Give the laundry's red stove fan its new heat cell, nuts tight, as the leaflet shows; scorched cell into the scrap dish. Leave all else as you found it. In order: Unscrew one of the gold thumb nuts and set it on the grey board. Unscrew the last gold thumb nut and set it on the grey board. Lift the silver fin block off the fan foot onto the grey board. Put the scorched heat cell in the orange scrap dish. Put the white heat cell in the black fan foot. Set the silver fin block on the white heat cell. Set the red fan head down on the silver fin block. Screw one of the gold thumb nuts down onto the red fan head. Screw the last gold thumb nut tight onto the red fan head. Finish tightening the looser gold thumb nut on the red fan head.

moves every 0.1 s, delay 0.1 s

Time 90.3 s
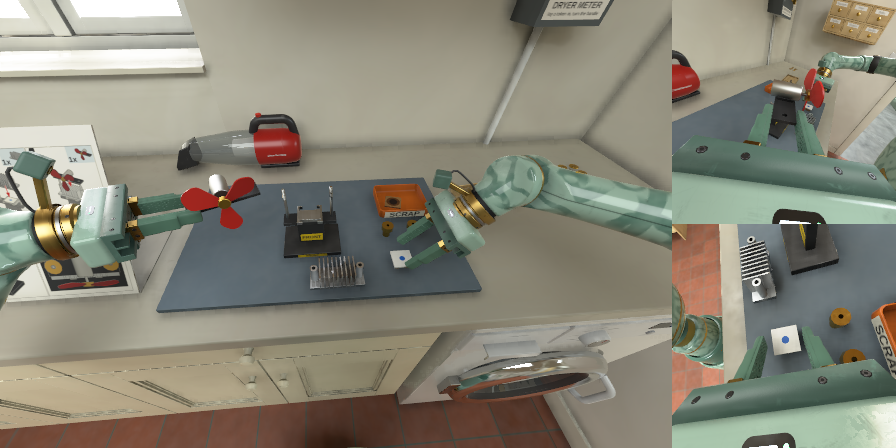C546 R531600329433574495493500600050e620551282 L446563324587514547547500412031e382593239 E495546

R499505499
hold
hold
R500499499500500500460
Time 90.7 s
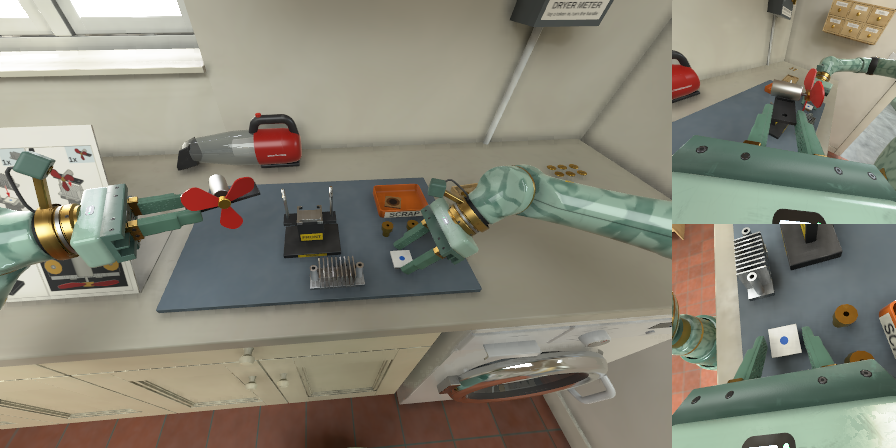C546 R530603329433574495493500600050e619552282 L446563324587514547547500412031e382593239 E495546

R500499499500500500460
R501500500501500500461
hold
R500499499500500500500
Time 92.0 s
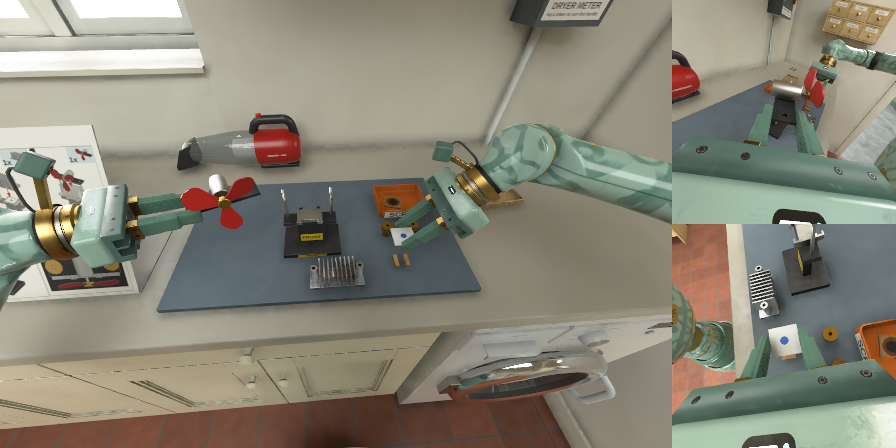C546 R527585330433575496493500600039e619546284 L446563324587514547547500412031e382594239 E495546

R468463513
R464465514
R462468514
R461472513
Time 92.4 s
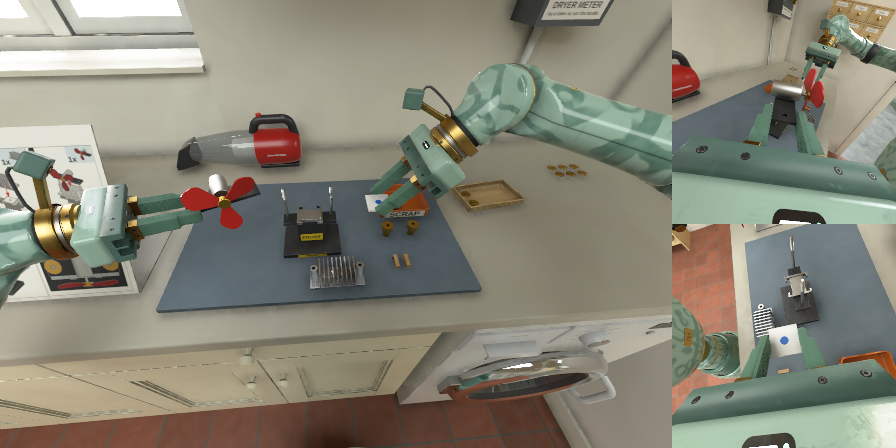C546 R513569336434575495493500600039e609540295 L446563324587514547547500412031e382593239 E495546

R458479512
R456485511
R455493509
R458501507500500500500
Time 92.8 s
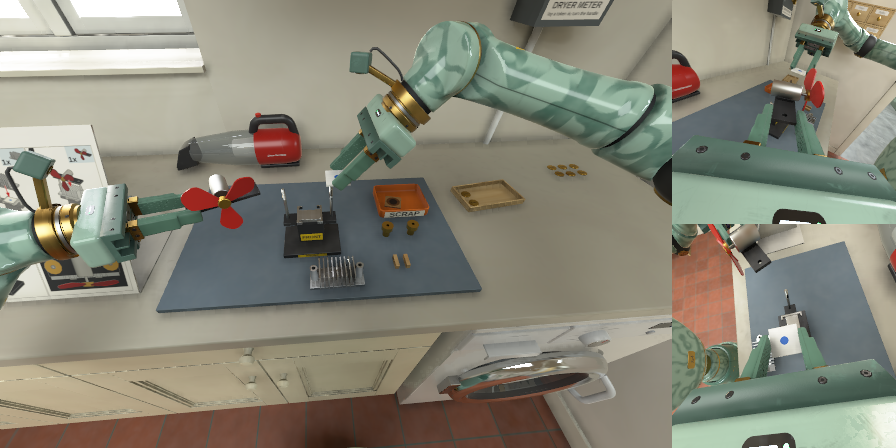C546 R495561341434575495493500600039e594535305 L446563324587514547547500412031e382593239 E495546

R470517504498500498500
R484531502497500496500
R495538501497501495500
R500537499496501495500
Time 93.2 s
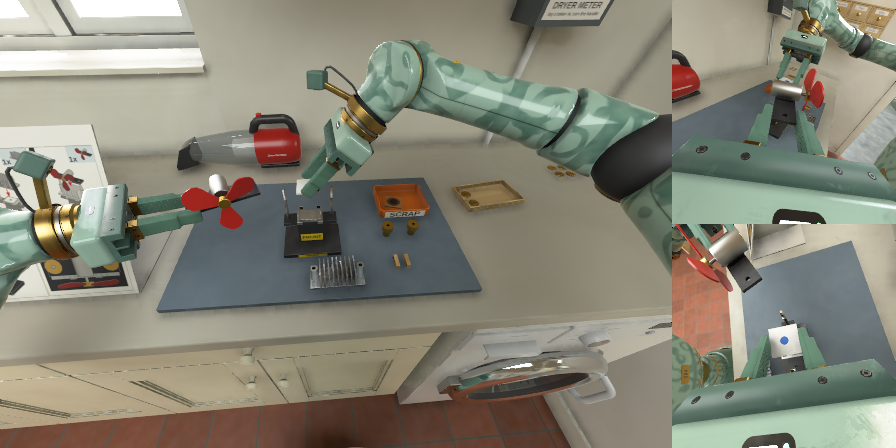C546 R484570343437577492493504600039e581536310 L446563324587514547547500412031e382593239 E495546

R501531499496500496500
R501524499498500497500
R501513499499500498500
hold
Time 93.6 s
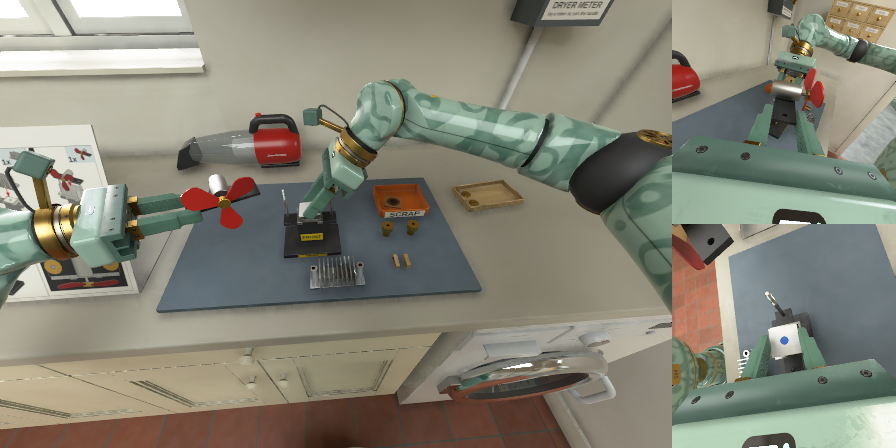C546 R484582342441580489493509599039e579541311 L446563324587514547547500412031e382593239 E495546

R500500499
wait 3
R500501499
R500503499
R500504500
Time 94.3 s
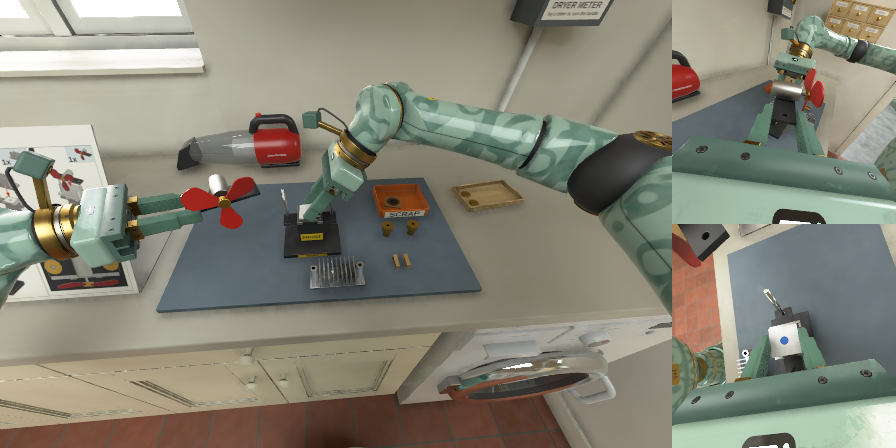C546 R484583342441580489493509599039e578542311 L446563324587514547547500412031e382593239 E495546

R500503500
hold
R500500499
hold
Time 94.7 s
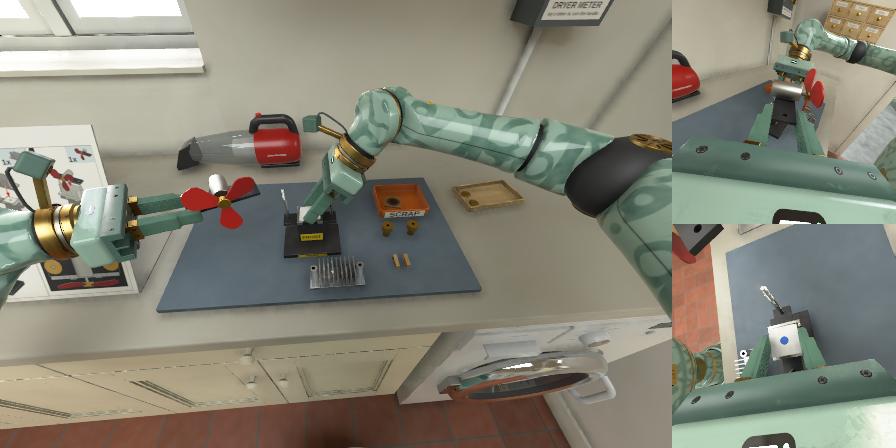C546 R484584342441580489493509599039e578542311 L446563324587514547547500412031e382593239 E495546

hold
R500500500
R500501500
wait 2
R500500499
R500499500
R498499501
R497499502
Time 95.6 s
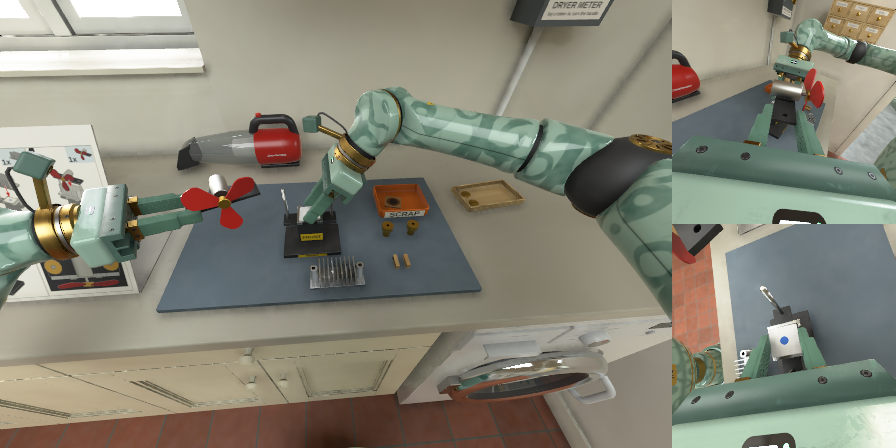C546 R484584343441580489493509599039e578542311 L446563324587514547547500412031e382593239 E495546

R498500501503500503500
R500501500505500506500
R501502499506500507500
R501501499505500507500
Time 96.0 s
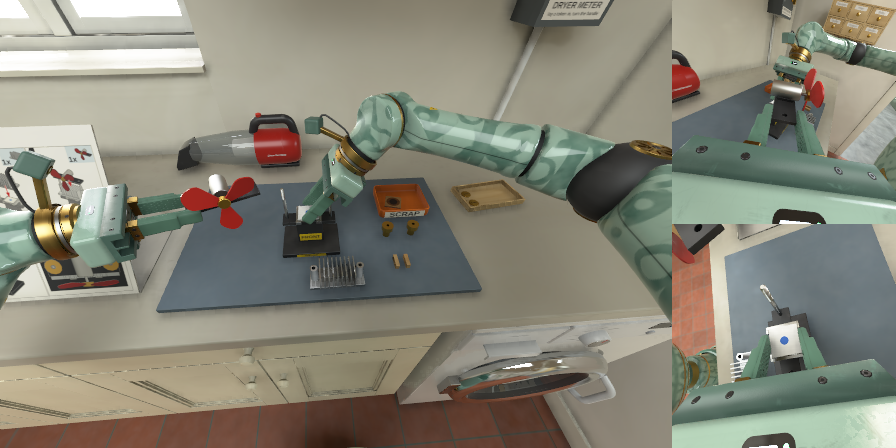C546 R484585343437577492493504600039e579544311 L446563324587514547547500412031e382593239 E495546

R500501499503500504500
R500501499
hold
R500501499500500500500
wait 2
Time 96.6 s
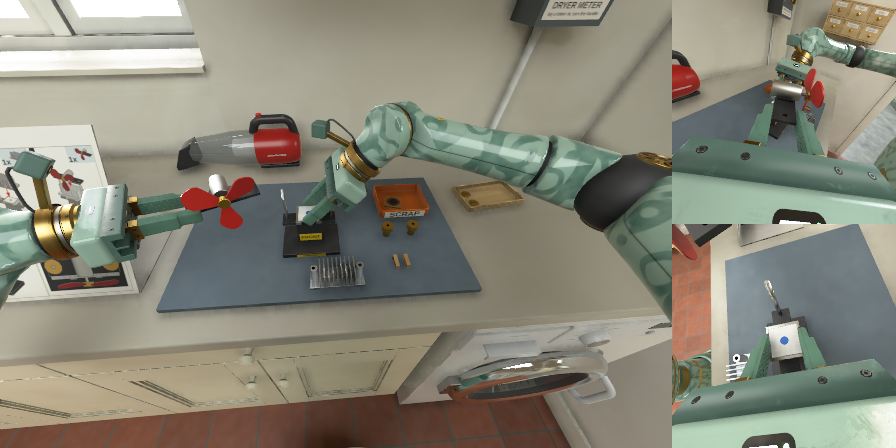C546 R484585343433574495493500600039e583547310 L446563324587514547547500412031e382593239 E495546

R500499500
hold
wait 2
R500500499500500500511
hold
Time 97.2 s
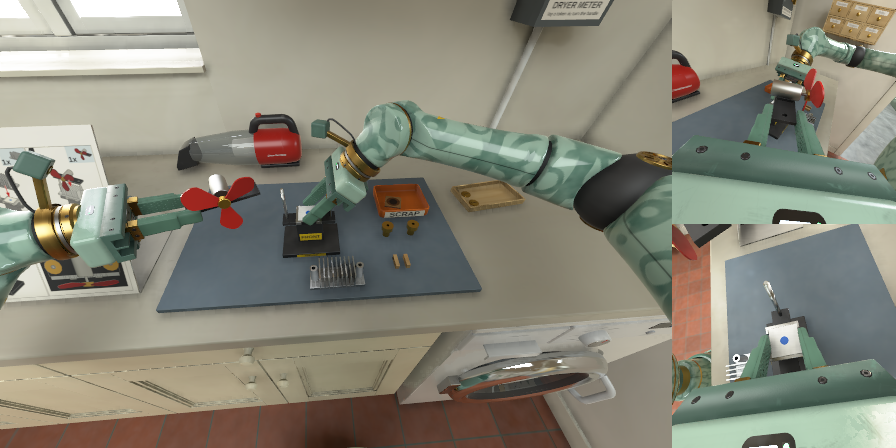C546 R484585343433574495493500600039e583547310 L446563324587514547547500412031e382593239 E495546

hold
hold
hold
R503493499
R505485500
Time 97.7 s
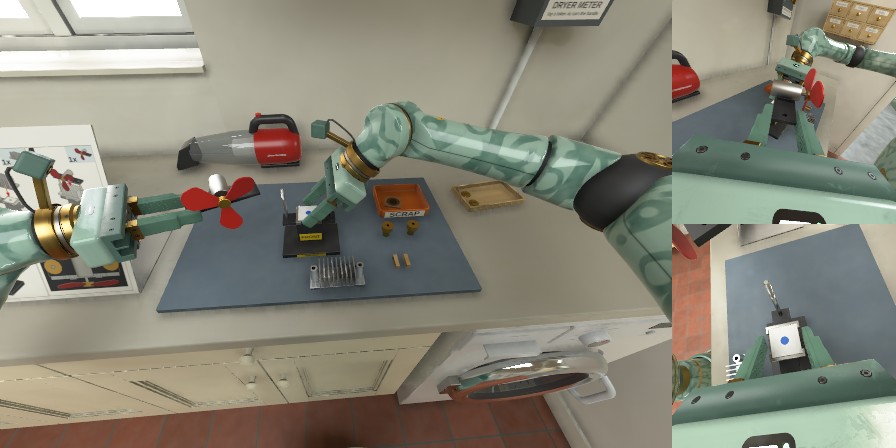C546 R484585343433574495493500600050e583547310 L446563324587514547547500412031e382593239 E495546

R511478500501500499500
R517475501501500498503
R519477501500500498500
R515481500500500498500
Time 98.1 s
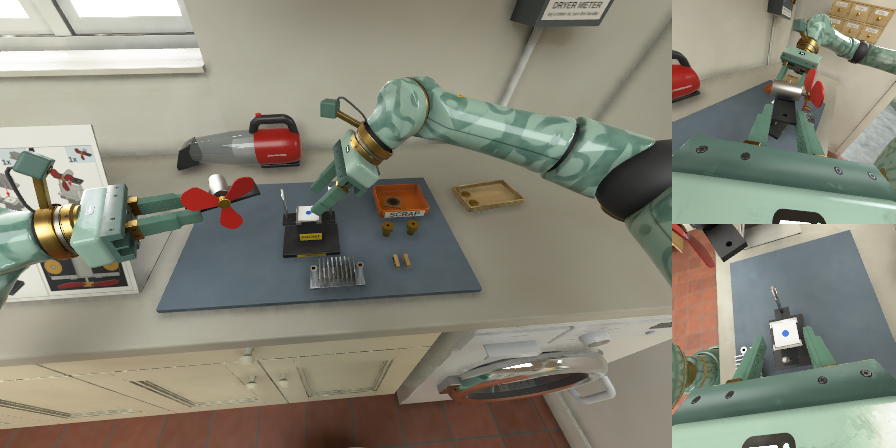C546 R489576344435576496493499600053e586542309 L446563324587514547547500412031e382593239 E495546

R509489500
R504494500
R501499500
hold
